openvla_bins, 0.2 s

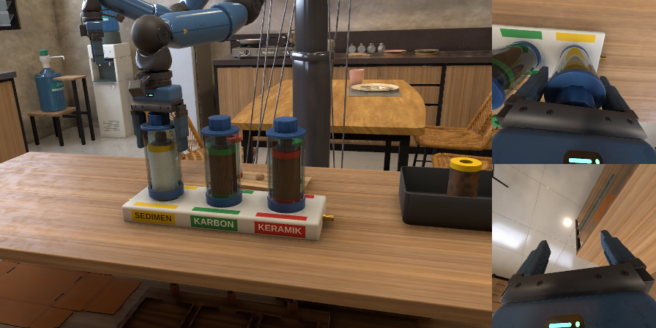R -497 -352 1454, 4 95 32, 39 28 -88, 94. L -180 -45 923, 4 95 32, -92 -9 38, 90. Base. Camera 409, -4 -95 -32

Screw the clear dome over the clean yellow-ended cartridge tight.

128 128 128 128 128 128 255 127 128 128 127 107 121 245 128 128 128
